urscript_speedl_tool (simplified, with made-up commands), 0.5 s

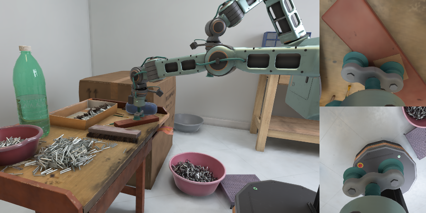R 217 98 856, 0 100 0, 29 0 96, 40. L -81 294 849, -3 100 6, -28 5 -96, 40. Camera 934, 1 27 96, 100 -4 0

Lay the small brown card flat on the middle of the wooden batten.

right: speedl(in_tool([0.000, 0.000, 0.000, 0.00, 0.00, 0.00]), a=5)
right: rq_move(0)
left: speedl(in_tool([0.005, 0.002, -0.045, 0.00, 0.00, 0.00]), a=5)
left: rq_move(0)
